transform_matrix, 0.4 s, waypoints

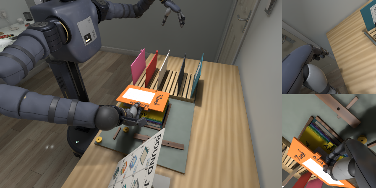R 477 -275 103, 5 100 -8, 12 -9 -99, 0, tips 15 40 124, 20 54 125, 7 52 125, -10 41 58, -19 35 59. L 514 325 249, 0 0 -100, -100 0 0, 96, tips 15 12 123, 21 -106 124, 4 -106 125, -12 -107 122, -28 -104 102. Base. Camera 634 -723 578, -23 72 -65, 96 29 -2
right matrix: 0.992 0.116 0.046 0.477 -0.036 -0.086 0.996 -0.275 0.120 -0.989 -0.081 0.103; gripper: 0.000; thumb: 0.015 0.040 0.124; index: 0.020 0.054 0.125; middle: 0.007 0.052 0.125; ring: -0.010 0.041 0.058; little: -0.019 0.035 0.059
left matrix: 0.000 -1.000 -0.001 0.514 -1.000 0.000 0.000 0.325 0.000 0.001 -1.000 0.249; gripper: 0.096; thumb: 0.015 0.012 0.123; index: 0.021 -0.106 0.124; middle: 0.004 -0.106 0.125; ring: -0.012 -0.107 0.122; little: -0.028 -0.104 0.102
base: 0.000 0.000 0.000

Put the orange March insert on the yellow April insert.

right matrix: 0.995 0.088 0.048 0.477 -0.034 -0.148 0.988 -0.271 0.094 -0.985 -0.144 0.101; thumb: 0.015 0.039 0.124; little: -0.018 0.035 0.059
left matrix: 0.000 -1.000 0.000 0.514 -1.000 0.000 0.000 0.325 0.000 0.000 -1.000 0.249
